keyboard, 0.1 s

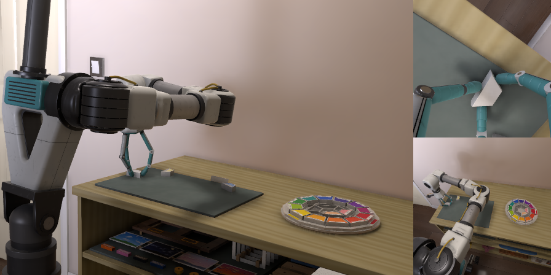R -225 471 1729, 5 100 8, 51 -10 85, 31, tips 0 -7 200, 26 14 200, -25 14 200. Base. Camera 494, 1 19 98, 100 -4 0

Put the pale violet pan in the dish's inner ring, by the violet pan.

> r4 x14
